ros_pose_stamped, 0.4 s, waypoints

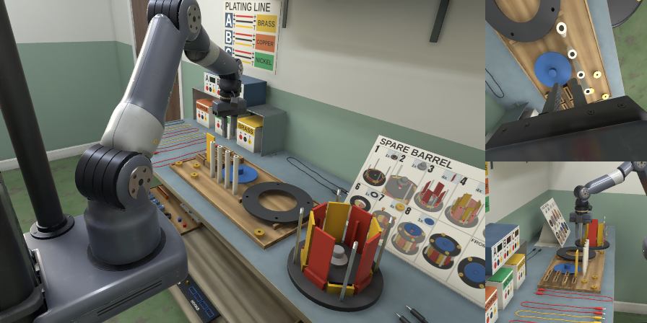R 527 269 206, 0 0 -100, -99 14 0, 22. Base. Camera -73 -557 605, 56 70 -45, 79 -61 4
pose: {position: {x: 0.5266, y: 0.2688, z: 0.2062}, orientation: {x: -0.654, y: 0.756, z: 0.001, w: 0.001}}
gripper: {position: 0.0219}
base: {forward: 0.0000, left: 0.0000, turn_left: 0.000}

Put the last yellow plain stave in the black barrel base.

pose: {position: {x: 0.5227, y: 0.3908, z: 0.1829}, orientation: {x: -0.704, y: 0.710, z: 0.002, w: 0.003}}
base: {forward: 0.0000, left: -0.0001, turn_left: 0.000}
